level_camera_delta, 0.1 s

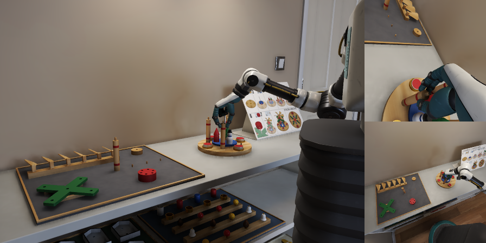R 174 259 1201, 0 100 1, -97 0 25, 13, tips 15 34 124, 24 61 125, 7 61 125, -10 41 57, -22 41 52. Base. Camera 1205, 0 20 98, 100 0 0

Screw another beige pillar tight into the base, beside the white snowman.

R499499499501554501487t501508498i499496499m500496498r499501500l500500500 B500500500
